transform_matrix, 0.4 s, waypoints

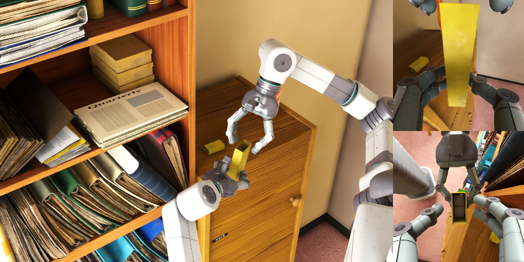R 363 -403 1408, 23 35 -91, 96 -25 15, 45, tips 0 -32 146, 12 31 147, -12 31 147. L 380 -395 1311, -18 -92 -35, -95 25 -17, 19, tips 0 17 145, 12 -19 146, -12 -18 146. Camera 174 678 2281, 23 -76 -61, -96 -29 0
right matrix: 0.173 0.958 0.229 0.363 0.902 -0.248 0.352 -0.403 0.394 0.146 -0.907 1.408; gripper: 0.045; thumb: 0.000 -0.032 0.146; index: 0.012 0.031 0.147; middle: -0.012 0.031 0.147
left matrix: -0.247 -0.952 -0.183 0.380 -0.299 0.254 -0.920 -0.395 0.922 -0.173 -0.348 1.311; gripper: 0.019; thumb: 0.000 0.017 0.145; index: 0.012 -0.019 0.146; middle: -0.012 -0.018 0.146

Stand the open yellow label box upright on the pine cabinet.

right matrix: 0.181 0.956 0.231 0.369 0.901 -0.256 0.352 -0.401 0.395 0.144 -0.907 1.375; gripper: 0.028; thumb: 0.000 -0.023 0.146; index: 0.012 0.022 0.147; middle: -0.012 0.022 0.147
left matrix: -0.241 -0.953 -0.184 0.381 -0.299 0.253 -0.920 -0.395 0.923 -0.166 -0.346 1.311; gripper: 0.004; thumb: 0.000 0.001 0.139; index: 0.012 -0.005 0.142; middle: -0.012 -0.005 0.142
